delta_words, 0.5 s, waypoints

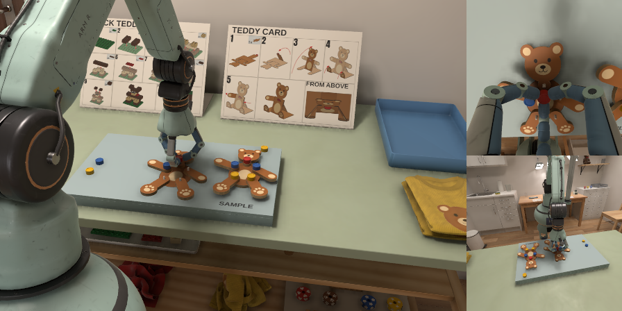R -128 603 984, 0 100 0, 74 0 -67, 15, tips 0 -16 131, 14 7 131, -13 7 131. Base. Camera 657, 1 51 86, 100 -1 0

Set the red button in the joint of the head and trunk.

R right 2 down 6 away 10 tipaway 0 close 15t500503499i494497496m506497496 B500500500
